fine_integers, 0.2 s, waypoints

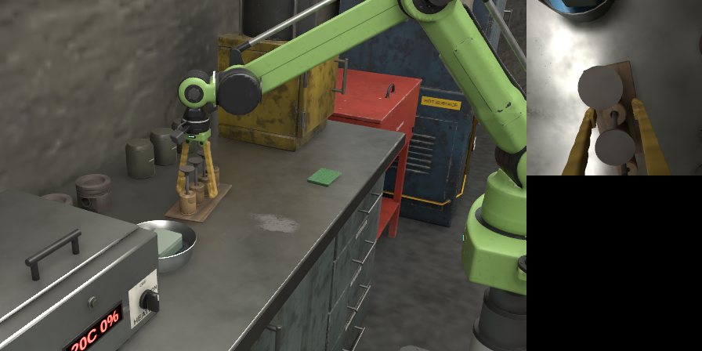R 773 386 42, 0 0 -100, 98 17 0, 68. Camera 88 1465 641, 39 -83 -40, -90 -44 3
77269,38645,4222,-20160,-24043,-50,6837

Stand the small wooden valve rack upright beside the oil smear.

77257,38644,4247,-20086,-24033,-40,2525
